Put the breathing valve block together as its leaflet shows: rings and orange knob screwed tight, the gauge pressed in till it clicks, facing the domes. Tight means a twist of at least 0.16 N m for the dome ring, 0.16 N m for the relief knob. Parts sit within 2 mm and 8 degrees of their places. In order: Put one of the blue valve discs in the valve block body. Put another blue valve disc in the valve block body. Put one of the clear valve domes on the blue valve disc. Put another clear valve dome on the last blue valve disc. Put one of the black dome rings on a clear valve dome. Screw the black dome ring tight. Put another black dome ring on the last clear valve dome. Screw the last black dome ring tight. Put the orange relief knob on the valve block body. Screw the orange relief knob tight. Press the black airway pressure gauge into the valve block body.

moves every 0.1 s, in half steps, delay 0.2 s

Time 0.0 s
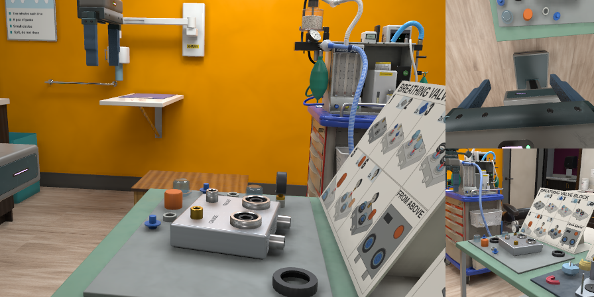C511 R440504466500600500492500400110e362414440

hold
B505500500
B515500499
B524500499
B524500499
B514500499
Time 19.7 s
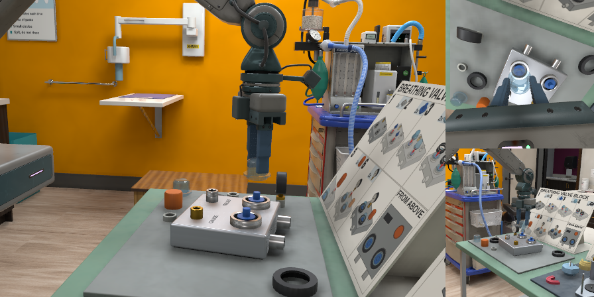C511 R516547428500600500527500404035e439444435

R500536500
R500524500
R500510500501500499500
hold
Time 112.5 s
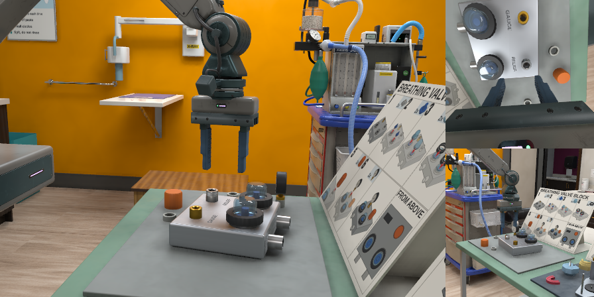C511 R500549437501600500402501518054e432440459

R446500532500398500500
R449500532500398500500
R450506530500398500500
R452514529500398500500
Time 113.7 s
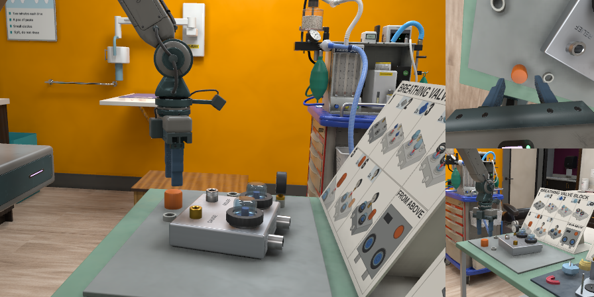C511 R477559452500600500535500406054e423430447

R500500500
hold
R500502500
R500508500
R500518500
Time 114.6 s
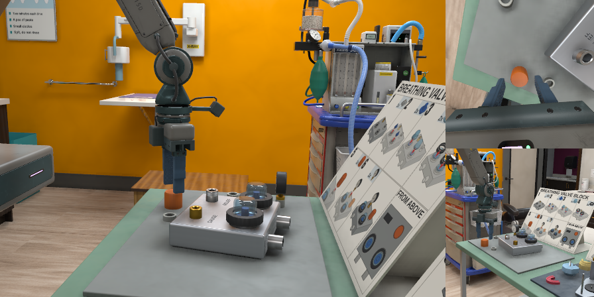C511 R477563452500600500541500409054e426433446

R499512499
hold
R500500500
R500500500500500500460
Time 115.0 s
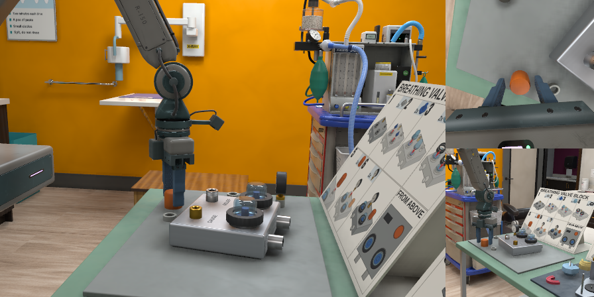C511 R476569452500600500541500409054e430435447

R500500500500500500460
R500500500500500500460
R500500500500500500490
R500500500500500500490
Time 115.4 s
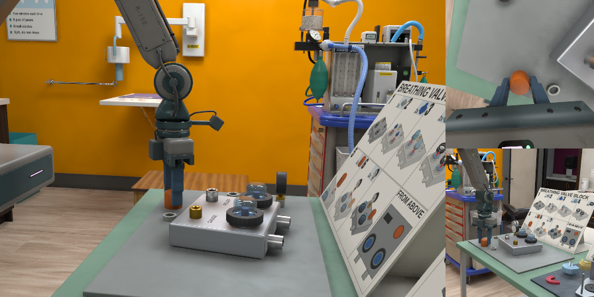C511 R476569452500600500541500409035e430436447

R500500500500500500490
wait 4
R500496500500482500500
R500490500500462500500
R503480497500438500500
R505472494500418500500
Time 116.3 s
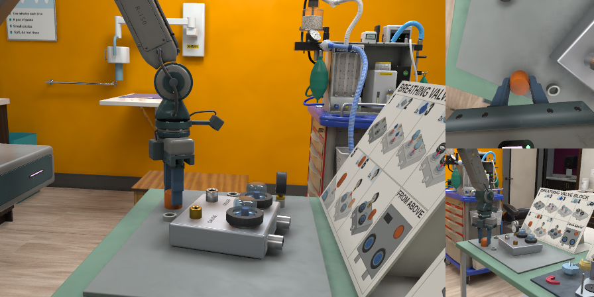C511 R476569452500600500546500411035e430435446

R512464487500404500500
R519460482500398500500
R526458478500396500500
R530460473500394500500
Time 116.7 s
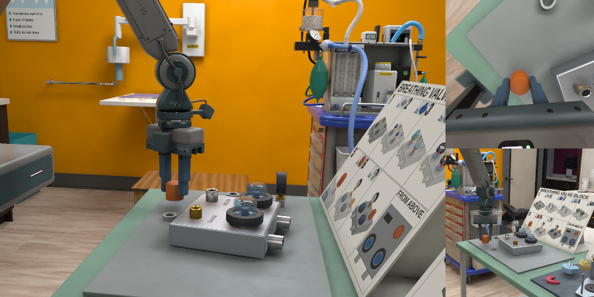C511 R478563451500600500586500449035e427433439

R533462470500394500500
R533466468500394500500
R535468467500396500500
R535470467500396500500e504510457
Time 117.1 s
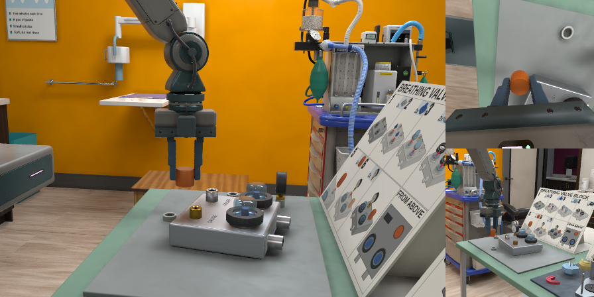C511 R484555446500600500597500523035e425433428

R535472467500394500500e504514457
R533474470500394500500
R529480475500398500500
R522482479500406500500
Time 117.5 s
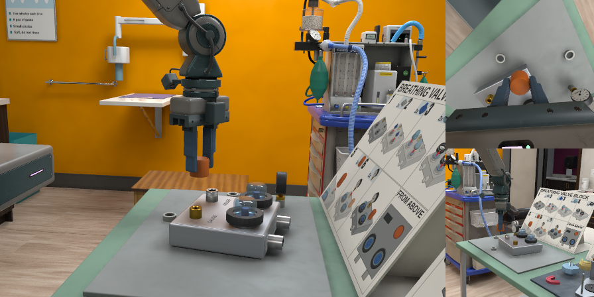C511 R491548439500600500554500584035e425435418

R514488488500426500500
R510492493500450500500e502514472
R504498496500474500500e503510479
hold
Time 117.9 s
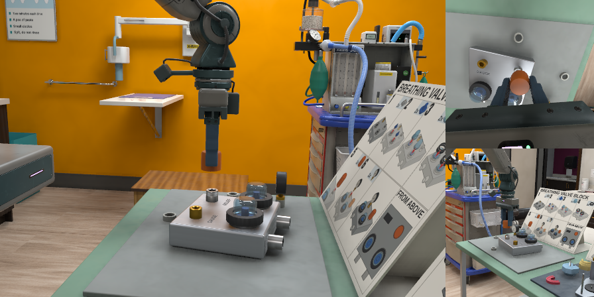C511 R496545434500600500490500600035e426438410

hold
hold
R500516500500500500505e507512490
R499534499e515524478
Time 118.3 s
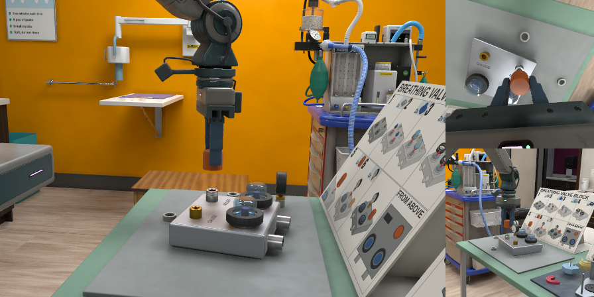C511 R496544434500600500479500598035e426440407

R499548499e520528481
R499550499e521524489
R500540500
R500526500499504499500
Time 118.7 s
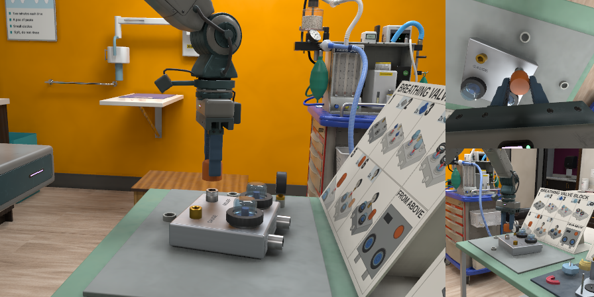C511 R496550434500600500479500598035e429443404

R501518499500524500500
R501518499501550501500
R501518499501580501500
R499504501500600500500
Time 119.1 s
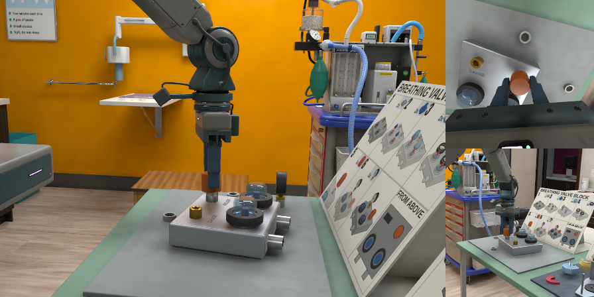C511 R496554434501600499485501599035e431445405

R499504501500610500500
R499504501500612500500
R499502501500612500500
R499502501500612500500
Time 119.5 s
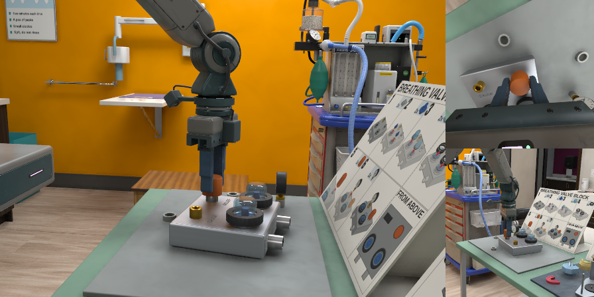C511 R496556433500600500550500587035e431442411

R499502501500612500500
R499502501500612500500
R499502501500612500500
R499502501500610500500
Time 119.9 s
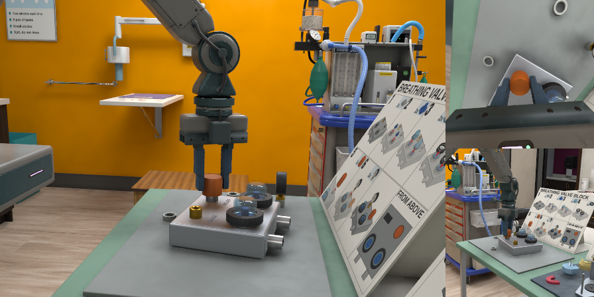C511 R496556433500600500597500524035e431440419

R499502501500610500500
R499502501500612500500
R500502503500612500500
R500502503500612500500
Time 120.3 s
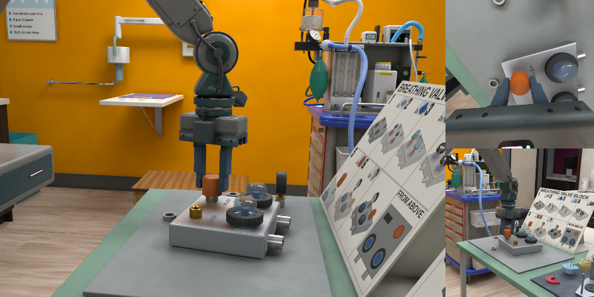C511 R496556433500600500585500447035e432438427

R500502503500612500500
R500502500500612500500
R500502500500612500500
R500502500500612500500
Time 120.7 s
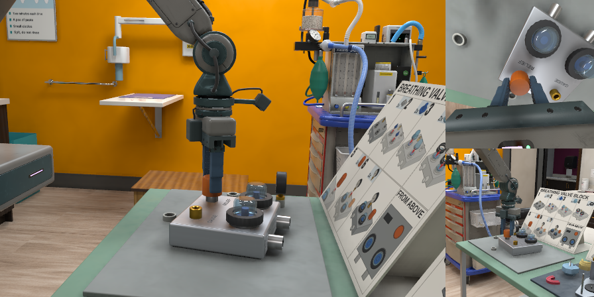C511 R496556433500600500520500402035e432437435

R500502500500612500500
R500502500500612500500
R500502500500612500500
R500502500500612500500
